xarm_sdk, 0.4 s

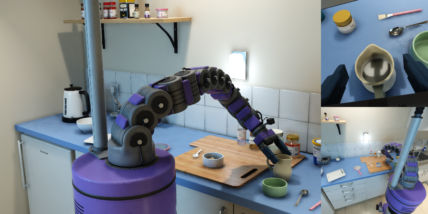R 700 3 1007, 22 -73 -64, -96 -29 0, 94. Base. Camera -442 -1169 1613, 44 87 -24, 89 -46 -3
arm.set_servo_cartesian([700.0, 2.6, 1007.1, 179.7, -50.2, -72.7])
arm.set_gripper_position(850)
base.move(0.0, 0.0, 0.0)

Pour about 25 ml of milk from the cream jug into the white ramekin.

arm.set_servo_cartesian([701.5, -3.8, 991.1, 179.9, -50.2, -72.5])
